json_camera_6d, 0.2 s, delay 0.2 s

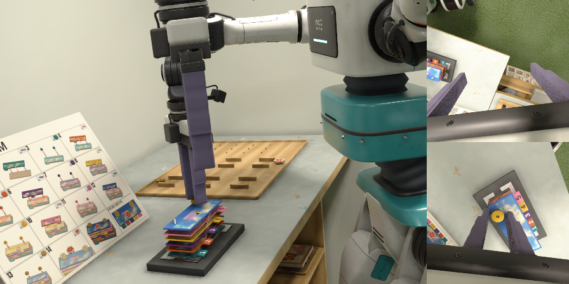R -36 110 1126, 11 97 23, 45 16 -88, 33. L -17 5 726, 11 97 23, 8 22 -97, 128. Base. Camera 462, -11 -97 -23
{"right": {"position": [-0.036, 0.110, 1.126], "rotation": [0.885, -0.202, 0.419, 0.452, 0.158, -0.878], "gripper": 0.033}, "left": {"position": [-0.017, 0.005, 0.726], "rotation": [0.990, -0.130, 0.053, 0.081, 0.225, -0.971], "gripper": 0.128}, "base": [0.000, 0.000, 0.000]}

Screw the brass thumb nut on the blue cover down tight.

{"right": {"position": [-0.036, 0.110, 1.126], "rotation": [0.973, -0.153, 0.174, 0.204, 0.206, -0.957], "gripper": 0.019}, "left": {"position": [-0.017, 0.005, 0.726], "rotation": [0.990, -0.130, 0.053, 0.081, 0.225, -0.971], "gripper": 0.128}, "base": [0.000, 0.000, 0.000]}
